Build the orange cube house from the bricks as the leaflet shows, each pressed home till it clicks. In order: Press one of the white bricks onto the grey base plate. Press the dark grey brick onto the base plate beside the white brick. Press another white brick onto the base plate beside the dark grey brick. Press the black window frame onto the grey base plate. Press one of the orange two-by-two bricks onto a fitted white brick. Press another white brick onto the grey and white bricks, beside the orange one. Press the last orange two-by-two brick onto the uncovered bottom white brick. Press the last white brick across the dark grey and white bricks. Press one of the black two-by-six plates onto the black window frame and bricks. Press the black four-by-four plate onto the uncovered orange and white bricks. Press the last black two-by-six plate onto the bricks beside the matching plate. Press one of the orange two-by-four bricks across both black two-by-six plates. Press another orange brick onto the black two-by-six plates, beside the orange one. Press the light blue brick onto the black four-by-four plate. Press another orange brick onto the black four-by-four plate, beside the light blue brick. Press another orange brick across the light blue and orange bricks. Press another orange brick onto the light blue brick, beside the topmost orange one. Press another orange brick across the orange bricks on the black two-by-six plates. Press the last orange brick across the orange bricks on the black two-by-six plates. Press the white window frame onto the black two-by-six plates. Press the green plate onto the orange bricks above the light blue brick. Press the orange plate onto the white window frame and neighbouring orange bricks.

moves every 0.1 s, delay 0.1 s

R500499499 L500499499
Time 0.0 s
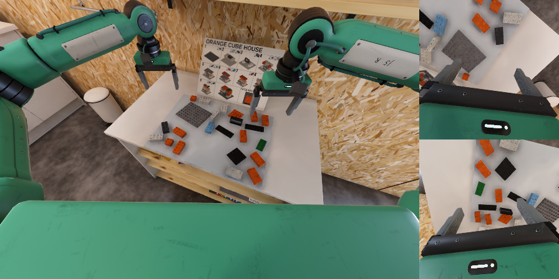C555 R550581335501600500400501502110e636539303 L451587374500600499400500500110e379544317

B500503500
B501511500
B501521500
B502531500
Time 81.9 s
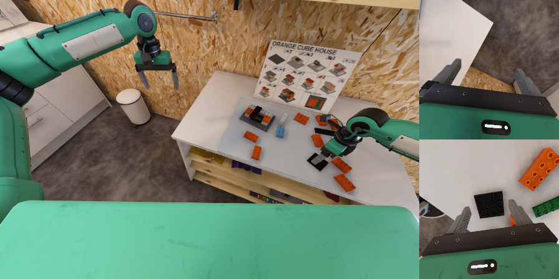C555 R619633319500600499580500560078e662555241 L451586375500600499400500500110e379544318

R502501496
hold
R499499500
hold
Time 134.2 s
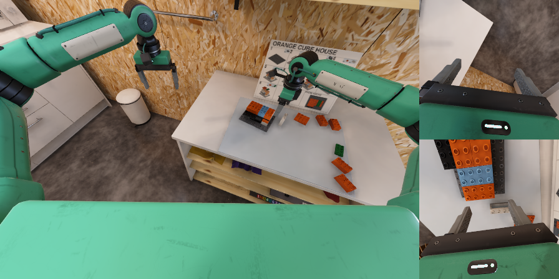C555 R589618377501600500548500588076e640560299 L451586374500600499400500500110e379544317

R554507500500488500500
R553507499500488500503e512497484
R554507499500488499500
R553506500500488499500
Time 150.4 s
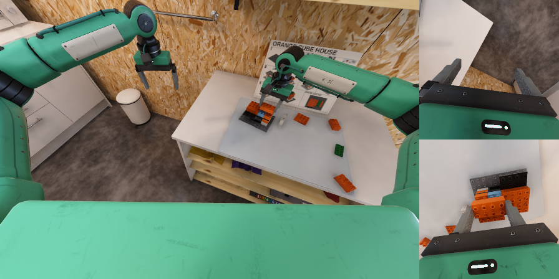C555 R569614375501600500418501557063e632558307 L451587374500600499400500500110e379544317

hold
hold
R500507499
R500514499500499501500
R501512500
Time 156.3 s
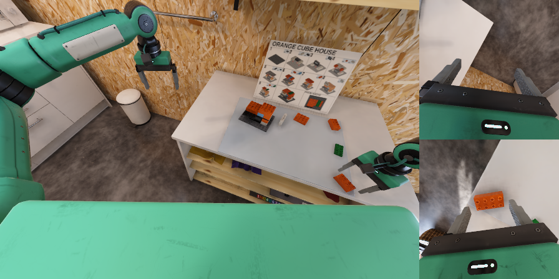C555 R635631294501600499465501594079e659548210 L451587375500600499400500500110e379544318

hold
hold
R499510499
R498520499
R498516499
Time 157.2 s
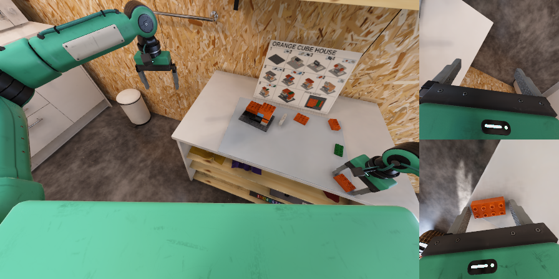C555 R635638294501600499465501594079e659548213 L451587375500600499400500500110e379544318

R499499499501500500460
R499499499500500500460
R500499499500500500460
R500499499500500500490
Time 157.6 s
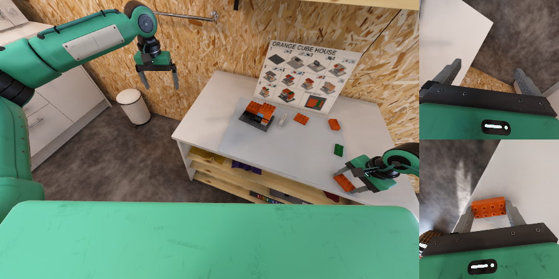C555 R635638294501600500465501594063e659548212 L451587375500600499400500500110e379544318

R499499499500500500490
R499499500500500500490
hold
hold
R499499499
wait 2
R499486499
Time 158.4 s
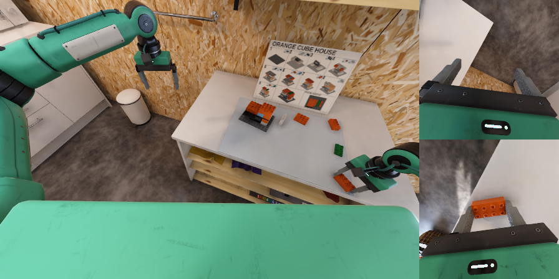C555 R635638295501600500465500594063e659548212 L451587375500600499400500500110e379544318

R498474501500501500500
R489472512500504500500e502508509
R478475526500508500500
R470480537500511500500
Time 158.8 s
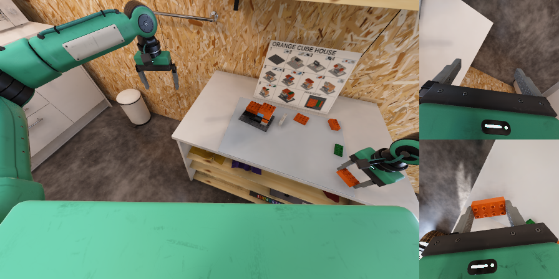C555 R630627301500600500471500596063e660550216 L451587375500600499400500500110e379544318

R465486543500513500500
R464488544500513500500
R463488544500513500500
R462488544501513500500
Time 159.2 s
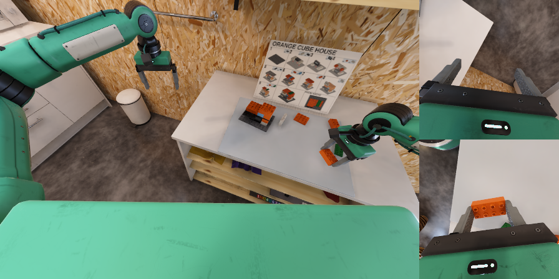C555 R614622320501600499491501600063e662554242 L451587375500600499400500500110e379544318

R463488544501513500500
R464487544501513500500
R463487545501514500500e484502560
R464488544501514500500
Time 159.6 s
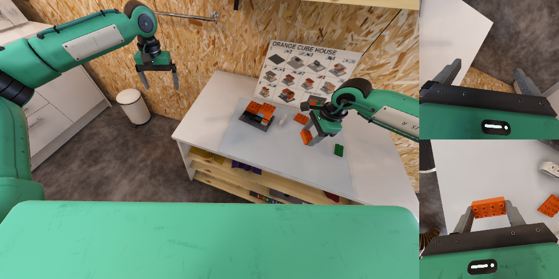C555 R598617340501600500512500599063e657557269 L451587374500600499400500500110e379544318

R464488544500513500500
R463488544500513500500
R464488544501513500500
R464492544501513500500
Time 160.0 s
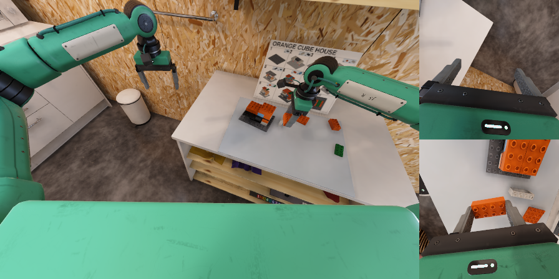C555 R582612360501600499532500595063e645558292 L451587374500600499400500500110e379544317

R463496545501513500500e463498547
R463499545501513499500
R465500543501513499500
R473506532501510500500
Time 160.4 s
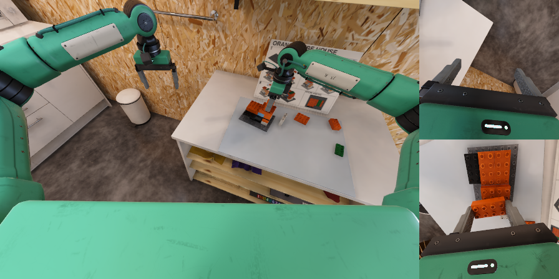C555 R566611380502600499551500586063e628557311 L451586374500600499400500500110e379544317

R483510521501507500500
R494507509
R499502502
hold
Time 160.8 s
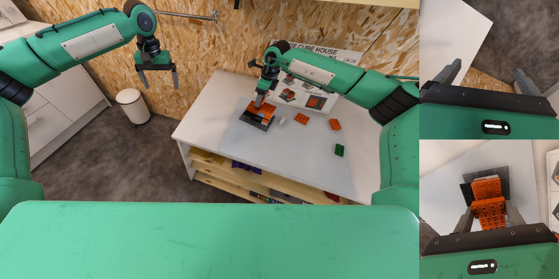C555 R561614386502600500556499583063e622558316 L451586374500600499400500500110e379544317

hold
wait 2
R501499498
hold
hold
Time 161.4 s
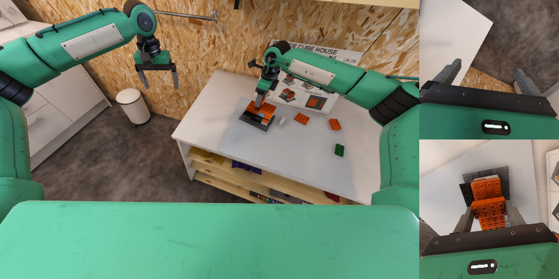C555 R562614386502600500556499583063e622558316 L451586374500600499400500500110e379544317

hold
R500506499
R500513499
R501512498
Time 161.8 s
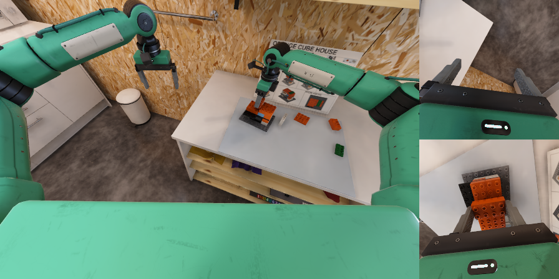C555 R562617386502600500556499583063e622560316 L451586374500600499400500500110e379544317

R502507497
R502503498
hold
R500501498500500500500
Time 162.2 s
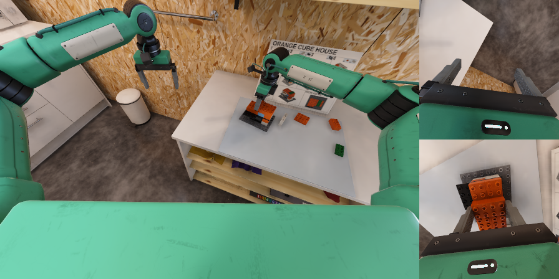C555 R562619386501600500556499583063e623560315 L451586374500600499400500500110e379544317

R499501497
R500500498
R501500499
R501502500
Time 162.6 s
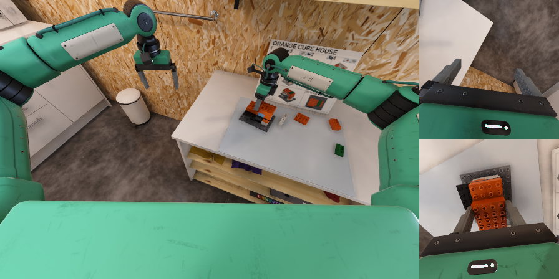C555 R562619386501600500556499583063e623561315 L451586374500600499400500500110e379544317

R500505500
R501508499
R501512499
R501515499
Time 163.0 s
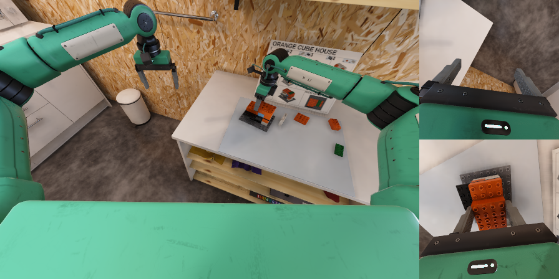C555 R562620386501600501556499583063e623561316 L451586374500600499400500500110e379544318

R501516499
hold
R501515498
hold
hold
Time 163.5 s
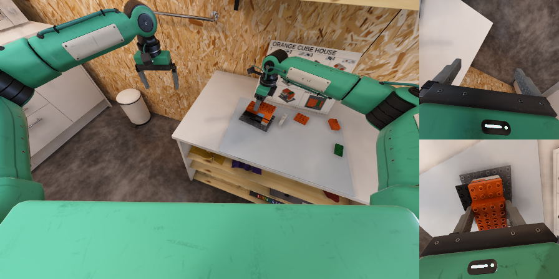C555 R562621387501600501556499583063e623562316 L451586375500600499400500500110e379544318

R501508499500500500500
R501501499500500500513
R500500499
hold
hold
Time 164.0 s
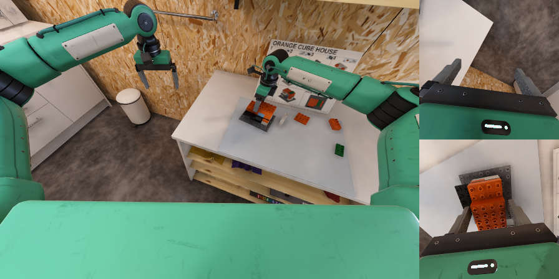C555 R562621386501600501556499583076e623561315 L451586374500600499400500500110e379544317

hold
hold
hold
R500489499
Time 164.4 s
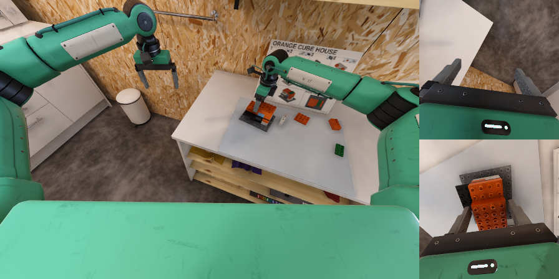C555 R562621386501600501556499583076e623561315 L451586374500600499400500500110e379544317

R503479498
R519479496500498500500
R536486493500495500500
R549493491500494500500
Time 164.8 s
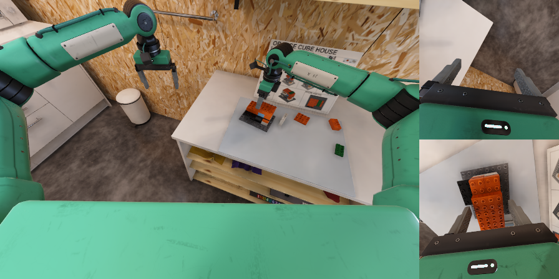C555 R568613385501600501554499584076e629558311 L451586374500600499400500500110e379544317

R555499491500493500500
R556504491500493500500
R555507491500493500503e522498475
R555508490500493500500
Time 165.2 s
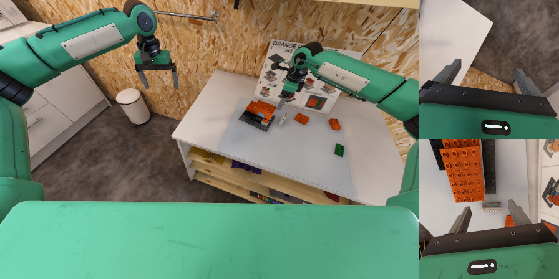C555 R592614381501600501544499590076e640558299 L451586374500600499400500500110e379544317

R555509490500494500500
R555510490500494500500
R555510491500493500500
R555510491500493499500
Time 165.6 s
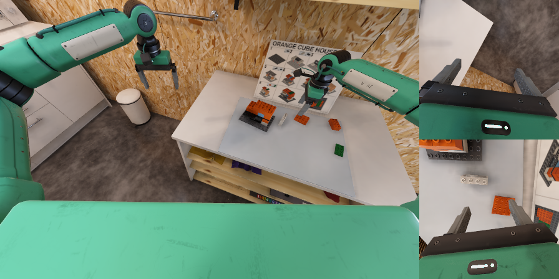C555 R616619377500600500535500594079e648559287 L451586374500600499400500500110e379544317

R555509491500493499500
R555509490499493500500
R555509490499493500500
R553512491500494499500
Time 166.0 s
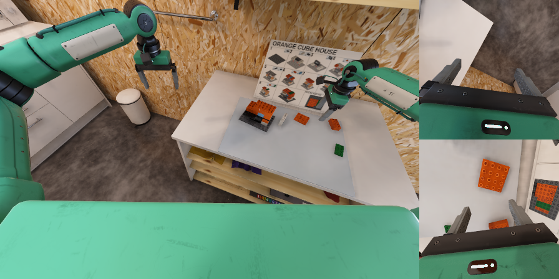C555 R641623373500600499524501597079e652560280 L451586374500600499400500500110e379544317

R550515492501494499500
R538514493500495499500e500501500
R524511495500497499500
R511505498
